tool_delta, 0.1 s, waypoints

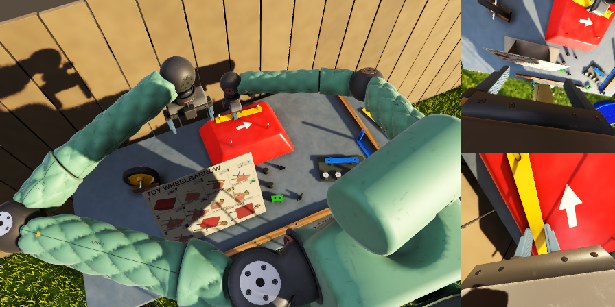R -72 1179 880, 0 100 0, 26 0 -97, 25. L -177 795 571, 0 100 0, 94 0 35, 110. Base. Camera 1303, -7 87 50, 100 8 0

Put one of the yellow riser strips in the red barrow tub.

R500500500500500500517 L500501500500500500500 B500500500
